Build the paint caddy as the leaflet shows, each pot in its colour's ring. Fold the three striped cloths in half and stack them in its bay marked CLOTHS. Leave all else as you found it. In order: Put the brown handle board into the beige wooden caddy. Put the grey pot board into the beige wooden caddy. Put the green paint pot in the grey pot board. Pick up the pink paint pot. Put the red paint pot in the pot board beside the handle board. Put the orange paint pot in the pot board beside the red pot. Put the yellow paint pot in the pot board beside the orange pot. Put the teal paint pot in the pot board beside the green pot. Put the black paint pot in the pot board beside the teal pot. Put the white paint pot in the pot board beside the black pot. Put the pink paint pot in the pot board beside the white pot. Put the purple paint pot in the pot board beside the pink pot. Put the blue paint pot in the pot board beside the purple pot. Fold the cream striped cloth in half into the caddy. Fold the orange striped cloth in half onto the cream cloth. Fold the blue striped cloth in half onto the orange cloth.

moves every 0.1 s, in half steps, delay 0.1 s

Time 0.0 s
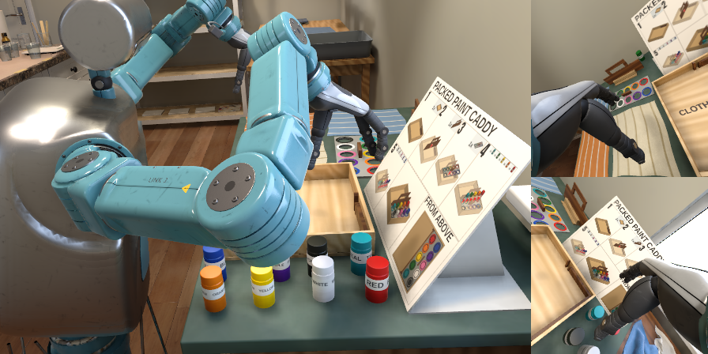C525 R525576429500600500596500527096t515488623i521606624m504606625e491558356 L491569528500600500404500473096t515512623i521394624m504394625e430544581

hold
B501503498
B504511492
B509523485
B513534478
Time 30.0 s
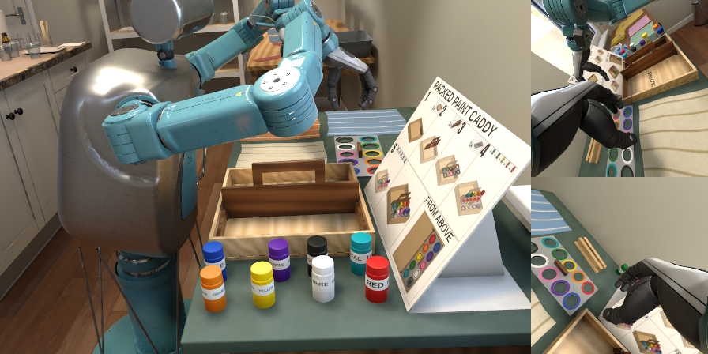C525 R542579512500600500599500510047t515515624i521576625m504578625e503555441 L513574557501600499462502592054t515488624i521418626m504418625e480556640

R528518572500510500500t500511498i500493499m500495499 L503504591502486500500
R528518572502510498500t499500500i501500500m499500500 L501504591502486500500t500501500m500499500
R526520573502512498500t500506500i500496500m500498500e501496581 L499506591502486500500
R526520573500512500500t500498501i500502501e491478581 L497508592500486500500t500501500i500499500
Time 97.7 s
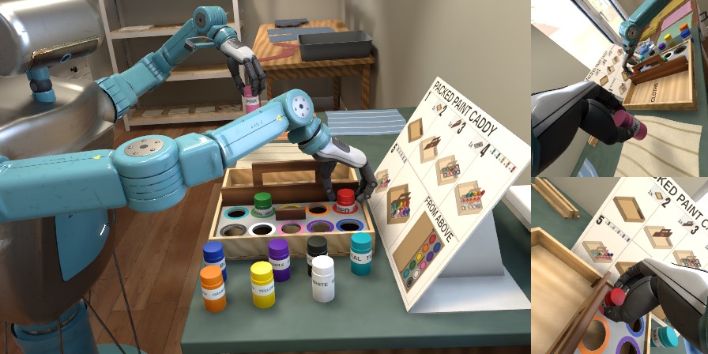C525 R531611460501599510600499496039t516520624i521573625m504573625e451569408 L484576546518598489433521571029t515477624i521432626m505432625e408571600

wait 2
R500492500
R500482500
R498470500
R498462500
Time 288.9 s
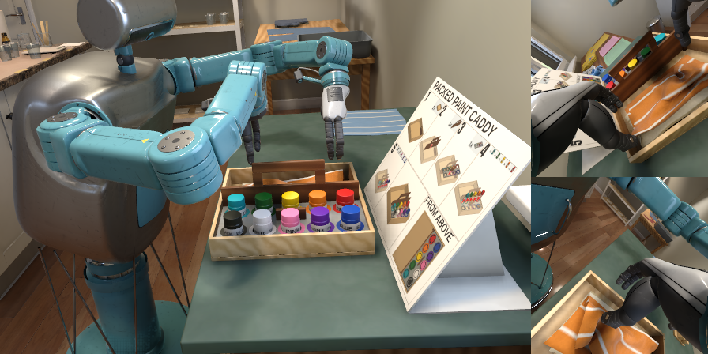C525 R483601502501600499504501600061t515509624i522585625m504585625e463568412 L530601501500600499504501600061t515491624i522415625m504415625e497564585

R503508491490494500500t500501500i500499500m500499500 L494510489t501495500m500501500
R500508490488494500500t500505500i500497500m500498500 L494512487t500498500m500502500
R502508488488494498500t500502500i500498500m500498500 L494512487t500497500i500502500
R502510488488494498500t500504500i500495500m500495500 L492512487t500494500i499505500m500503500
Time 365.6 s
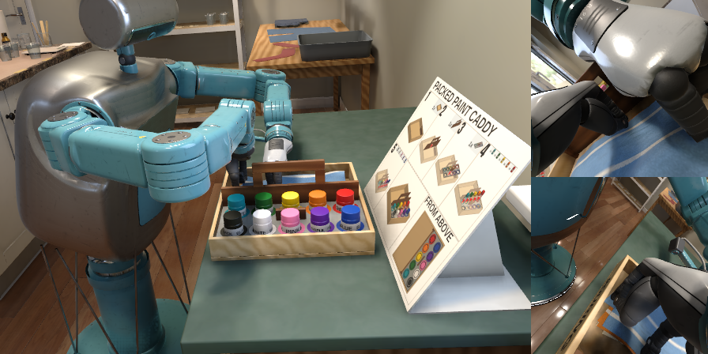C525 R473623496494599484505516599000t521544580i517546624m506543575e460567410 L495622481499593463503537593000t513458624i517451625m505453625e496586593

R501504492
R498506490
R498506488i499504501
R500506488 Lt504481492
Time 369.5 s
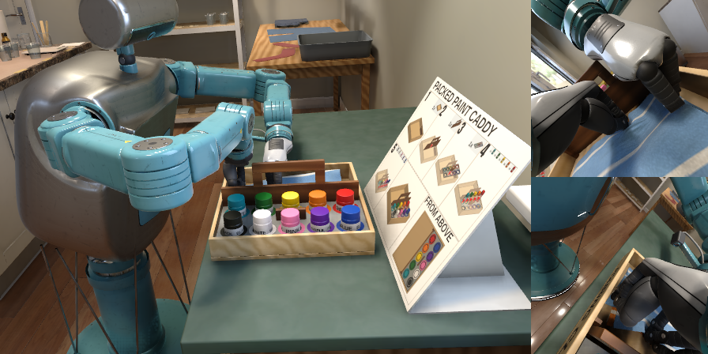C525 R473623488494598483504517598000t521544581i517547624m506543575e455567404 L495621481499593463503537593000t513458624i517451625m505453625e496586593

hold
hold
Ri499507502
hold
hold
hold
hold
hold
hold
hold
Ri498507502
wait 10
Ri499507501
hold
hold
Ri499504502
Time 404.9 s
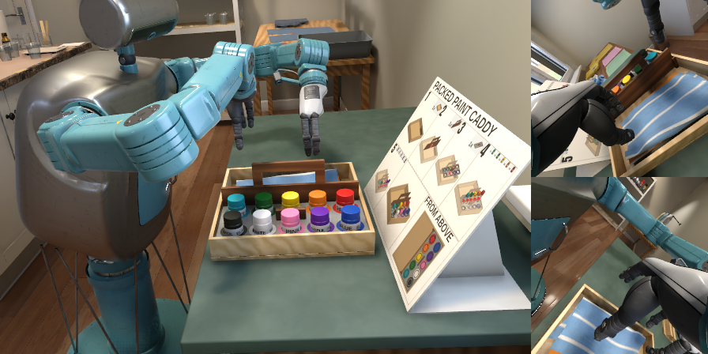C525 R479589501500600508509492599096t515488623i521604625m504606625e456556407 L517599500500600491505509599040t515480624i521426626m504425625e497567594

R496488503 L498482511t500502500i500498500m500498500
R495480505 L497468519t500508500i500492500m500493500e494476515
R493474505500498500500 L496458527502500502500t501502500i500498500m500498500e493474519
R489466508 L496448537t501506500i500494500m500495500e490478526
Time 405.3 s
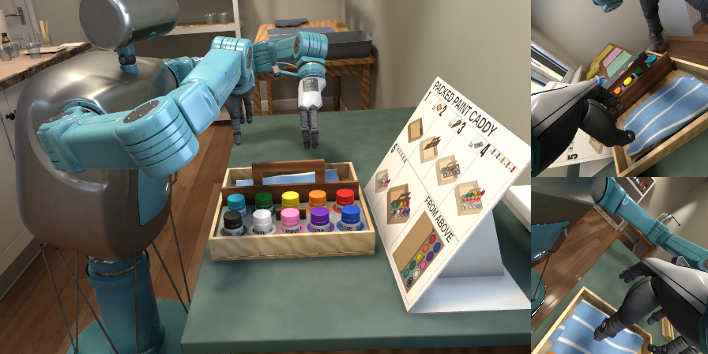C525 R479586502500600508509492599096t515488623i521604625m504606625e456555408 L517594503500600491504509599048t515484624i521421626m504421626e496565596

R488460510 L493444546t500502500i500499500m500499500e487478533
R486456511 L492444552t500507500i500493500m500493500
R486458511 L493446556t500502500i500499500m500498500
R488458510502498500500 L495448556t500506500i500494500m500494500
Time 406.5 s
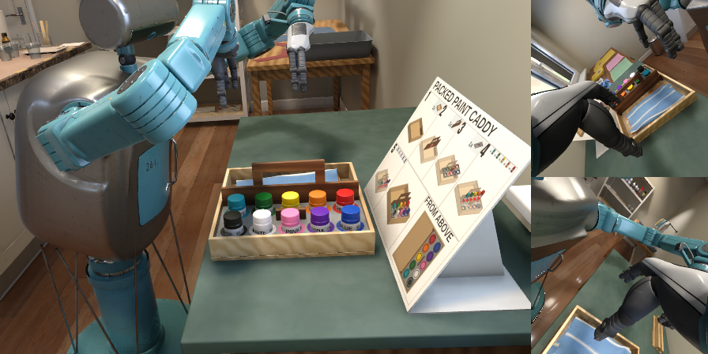C525 R472566507500600509508491599096t515488623i521604625m504606625e455543413 L513569528499600492504508600093t515508624i521400626m504399626e488555612

hold
hold
hold
hold
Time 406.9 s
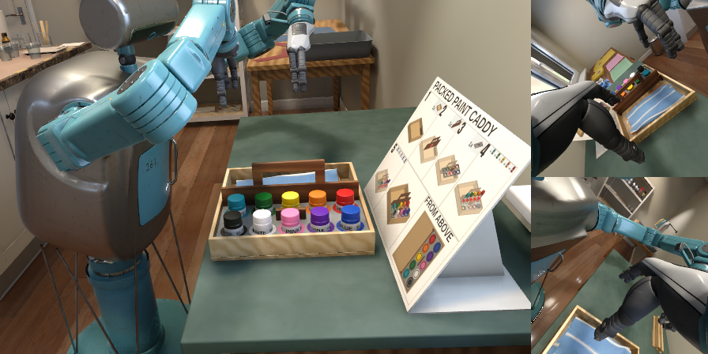C525 R472566507500600509508491599096t515488623i521604625m504606625e455543413 L513569528499600492505508600096t515512623i521399626m505394625e488555612

hold
hold
hold
hold
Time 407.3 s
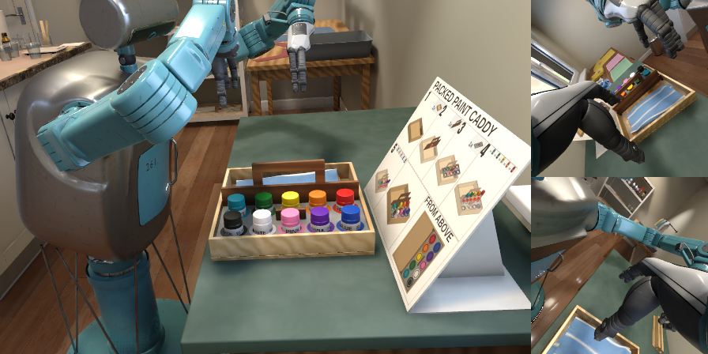C525 R472566507500600509508491599096t515488623i521604625m504606625e455543413 L513569528499600492505508600096t515512623i521399626m505394625e488555612

hold
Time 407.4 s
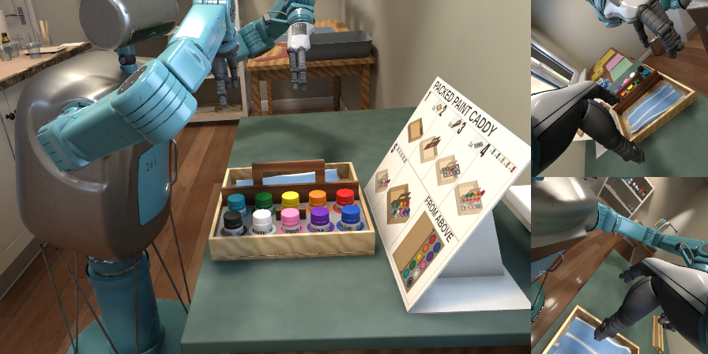C525 R472566507500600509508491599096t515488623i521604625m504606625e455543413 L513569528499600492505508600096t515512623i521399626m505394625e488555612

hold
hold
hold
hold
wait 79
done
